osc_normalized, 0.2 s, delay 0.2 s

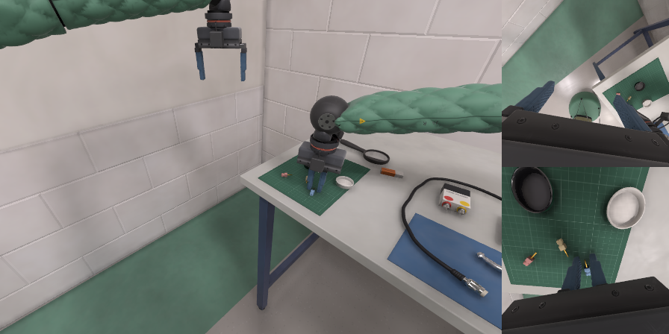R 670 -103 14, 0 1 -100, -35 -94 -1, 17. L 828 184 269, 0 0 -100, 0 -100 0, 110. Camera 151 12 411, 83 11 -55, 13 -99 0

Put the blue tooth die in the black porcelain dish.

[0.000, -0.001, -0.004, 0.000, 0.000, 0.000, 1.00, 0.000, 0.000, 0.000, 0.000, 0.000, 0.000, -1.00]
